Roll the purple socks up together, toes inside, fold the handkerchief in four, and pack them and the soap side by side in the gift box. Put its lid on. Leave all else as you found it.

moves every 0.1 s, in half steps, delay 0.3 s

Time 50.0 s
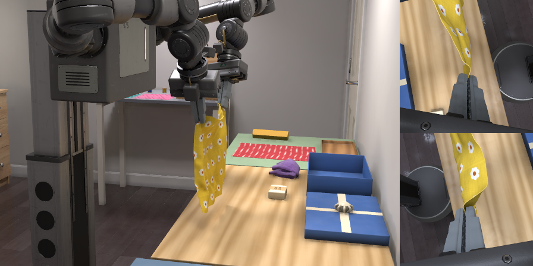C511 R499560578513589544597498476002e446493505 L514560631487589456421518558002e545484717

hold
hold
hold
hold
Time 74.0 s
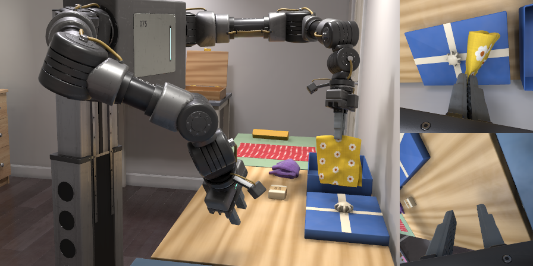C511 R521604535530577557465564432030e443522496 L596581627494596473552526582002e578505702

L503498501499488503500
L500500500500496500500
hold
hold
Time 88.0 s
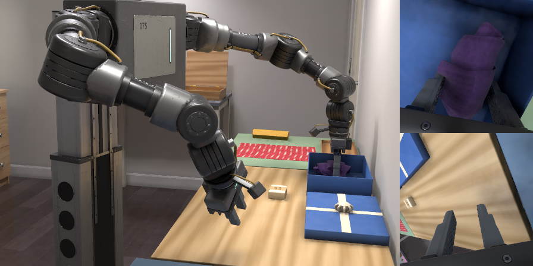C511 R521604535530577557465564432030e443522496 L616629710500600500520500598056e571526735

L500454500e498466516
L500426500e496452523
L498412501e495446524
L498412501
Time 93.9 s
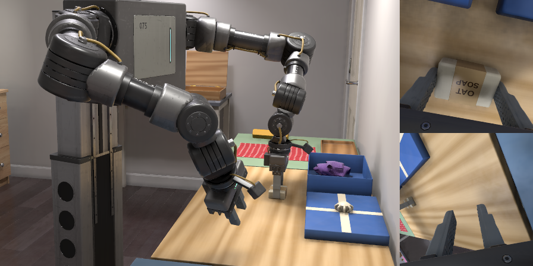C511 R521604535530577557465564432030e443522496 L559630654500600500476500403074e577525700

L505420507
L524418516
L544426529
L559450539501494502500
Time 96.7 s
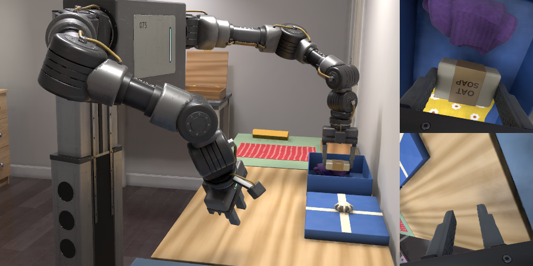C511 R521604535530577557465564432030e443522496 L612621692499600500598501480074e574517728

L500508500500500500519
hold
hold
hold
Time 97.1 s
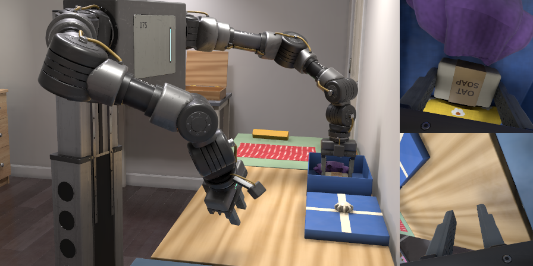C511 R521604535530577557465564432030e443522496 L612629692500600500598500480074e574524725

hold
hold
hold
L500500500
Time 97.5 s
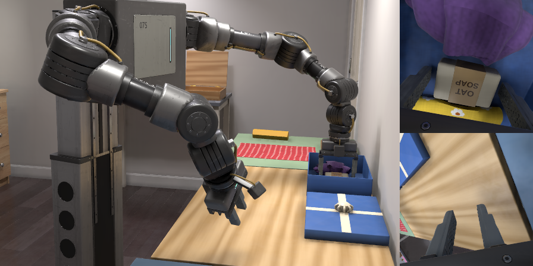C511 R521604535530577557465564432030e443522496 L612629692500600500598500480093e574525725

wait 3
L500468500e500474511
L500434500e501450519
L500400500
L497390499500500500497
L497412497
L496446491
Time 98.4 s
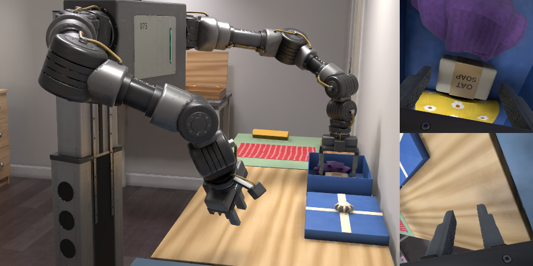C511 R521604535529577557465564432030e443522496 L613623692500600500598500480093e574520727

L493474468501500502497
L490488444502500499493
L482494414
L478494392500500500495
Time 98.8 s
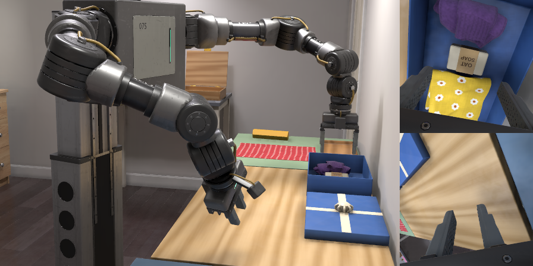C511 R520604536530577557465564432030e442522496 L612605691500600500598500480090e574510731

L475494374e517498404
L473496364500500500496e511500390
L471496361e504500382
L470498359500498500496
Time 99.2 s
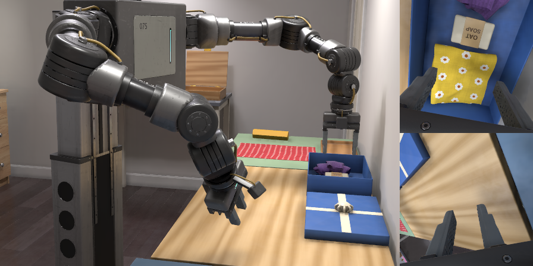C511 R521604536529577557465564432030e442522496 L609604676501600500598500480078e576510721

L471500367
L473500377
L476502384
L476506389
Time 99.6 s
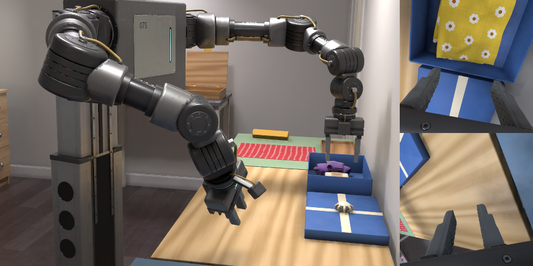C511 R521604535530577557465564432030e443522496 L604603647500600500598500481070e578510697

L477512391
L478514394
L482514414
L488512440
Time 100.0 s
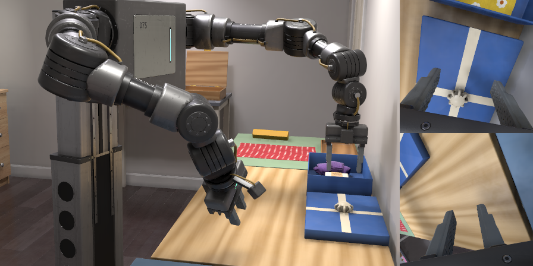C511 R521604535530577557465564432030e443522496 L599604623500600500598500481070e573513673

L495506472
L499502492
hold
hold
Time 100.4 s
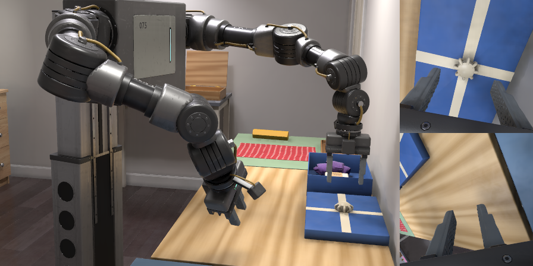C511 R520604535530577557465564432030e443522496 L596606605500600501598500481070e562517652

hold
L499532498
L499566498500502500500
L499582498e470558475
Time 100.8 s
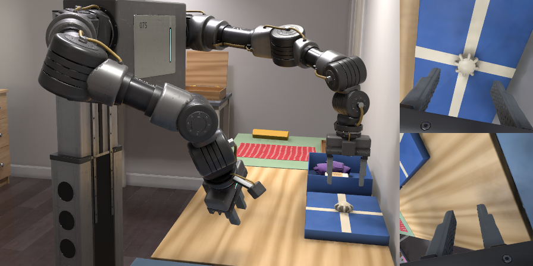C511 R521604536530577557465564432030e443522496 L596607604500600500598500481070e561518650

L502572499498500501460e471554477
L500548500498500501460
L500524500499500498460
L500508500499500498460
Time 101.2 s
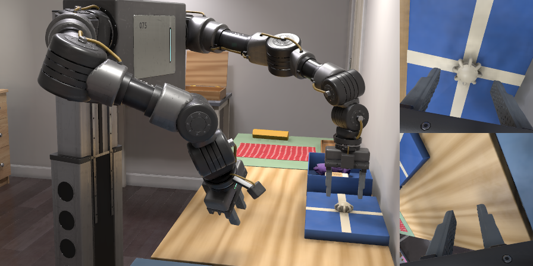C511 R521604535530577557465564432030e442522496 L596617603500600500598500480070e557525647

L503502501500500500460
L502500499500500500500
hold
L498500501
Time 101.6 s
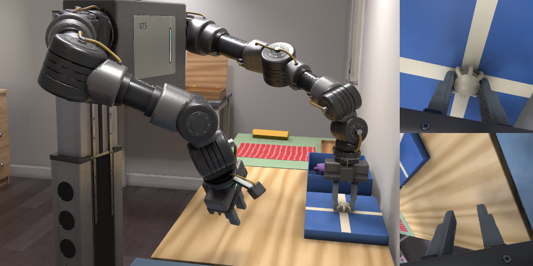C511 R520604535530577557465564432030e443522496 L595624603500600500598500480032e554531644

hold
hold
hold
L500472500
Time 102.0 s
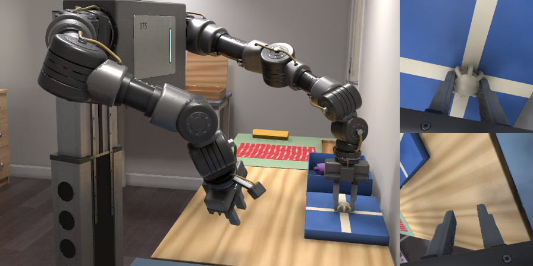C511 R521604535530577557465564432030e443522496 L596624603500600500598500480031e554531644

L500440500
L503410501
L501404508
L508412540
